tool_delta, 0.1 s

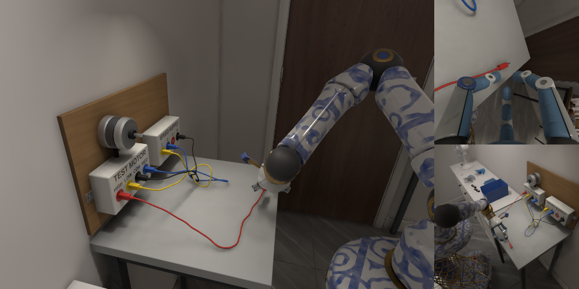R 169 445 670, 9 67 74, 88 -40 24, 25, tips 0 -20 146, 18 10 147, -18 11 147. Camera 505, 1 43 90, 100 -2 0

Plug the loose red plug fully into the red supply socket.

R495497510500499501500t500500500i500500500m500500500
